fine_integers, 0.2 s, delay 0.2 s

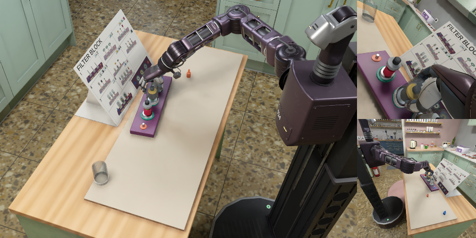R 484 -382 100, 0 -1 -100, 100 -4 0, 42, tips 13 11 104, 19 66 105, 5 65 104, -9 34 53, -18 33 48. Base. Camera 562 750 1168, -11 -67 -74, -99 13 4
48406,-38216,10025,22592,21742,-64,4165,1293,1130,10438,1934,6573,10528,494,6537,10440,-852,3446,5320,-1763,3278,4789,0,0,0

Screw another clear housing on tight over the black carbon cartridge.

48401,-38090,9273,27236,15651,40,2665,1693,5731,8538,1734,4273,9928,494,4538,9840,-852,3446,5120,-1728,3294,4484,18,-2,0
